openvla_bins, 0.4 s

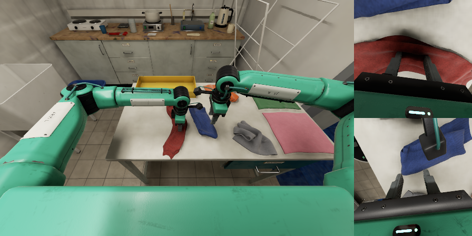R 168 -3 563, 0 61 79, 3 -79 61, 44. L 18 41 661, 0 62 78, -7 78 -62, 48. Base. Head 0 52. Camera 1426, 0 -62 -79

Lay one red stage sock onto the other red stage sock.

128 128 128 128 128 128 102 128 131 132 128 128 128 112 128 128 128 128 128
